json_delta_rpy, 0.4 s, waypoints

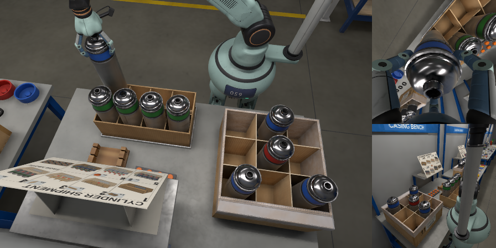R 176 -592 442, -1 1 -100, 97 26 -1, 90, tips 0 -55 147, 45 26 147, -46 26 147. Base. Camera 792 -156 1083, -47 -7 -88, -16 99 0

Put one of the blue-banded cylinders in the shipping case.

{"arm": {"position": {"x": 0.3, "y": -4.5, "z": -2.6}, "rotation": {"roll": -0.3, "pitch": -0.3, "yaw": 0.5}, "grip": 0.53, "thumb": {"thumb_x": 0.0, "thumb_y": 20.4, "thumb_z": -2.6}, "index": {"index_x": -31.7, "index_y": -14.3, "index_z": -8.0}, "middle": {"middle_x": 32.8, "middle_y": -16.4, "middle_z": -8.0}}, "base": {"forward": 0.0, "left": 0.1, "turn_left": 0.0}}
